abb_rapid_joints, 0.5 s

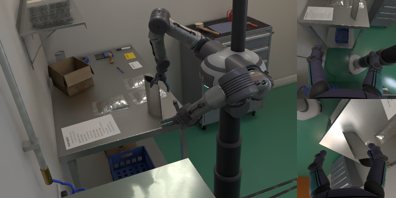R joints 134 8 -33 139 -23 14 37, 193 -348 1142, 5 -28 -96, 74 -64 22, 78, tips 0 -44 96, 8 45 97, -8 45 97. L joints 130 38 27 126 18 -19 -26, 272 52 1217, -1 -77 -64, -100 2 -1, 83, tips 0 50 96, 8 -49 97, -8 -49 97. Torso joints 589. Camera 605 946 1900, -22 -83 -52, -94 31 -10
T_ROB_R: MoveAbsJ [133.9,8.1,-33.2,138.9,-23.2,14.0,37.2], vmax, fine, tool0;
T_ROB_R: g_MoveTo 77.9;
T_ROB_R: Set_thumb [0.0,-44.5,96.3];
T_ROB_R: Set_index [7.6,44.8,96.9];
T_ROB_R: Set_middle [-7.6,44.8,96.9];
T_ROB_L: MoveAbsJ [129.9,37.5,27.2,125.6,18.1,-18.6,-25.7], vmax, fine, tool0;
T_ROB_L: g_MoveTo 83.2;
T_ROB_L: Set_thumb [0.0,50.0,96.0];
T_ROB_L: Set_index [7.6,-49.4,96.7];
T_ROB_L: Set_middle [-7.6,-49.4,96.7];
Set_torso [588.8];

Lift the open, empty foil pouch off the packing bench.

T_ROB_R: MoveAbsJ [132.1,10.4,-34.6,139.2,-1.4,21.0,61.4], vmax, fine, tool0;
T_ROB_R: g_MoveTo 73.3;
T_ROB_R: Set_thumb [0.0,-43.0,95.6];
T_ROB_R: Set_index [7.6,43.5,96.3];
T_ROB_R: Set_middle [-7.6,43.5,96.3];
T_ROB_L: MoveAbsJ [129.7,37.5,27.2,125.6,18.1,-18.4,-25.7], vmax, fine, tool0;
